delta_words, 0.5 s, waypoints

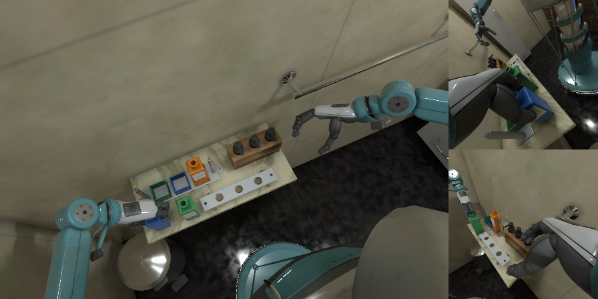R 182 673 311, -42 77 -48, -75 0 66, 67, tips 15 6 124, 21 88 125, 4 88 125. L -259 761 124, 0 100 0, -93 1 -37, 43, tips 15 -17 124, 21 -75 125, 5 -75 125. Base. Camera 859, -7 92 40, 100 7 0

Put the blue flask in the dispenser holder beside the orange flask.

R close 1t500500500i500500500 L up 16 close 17t502476495i499517496m500510498 B500500500
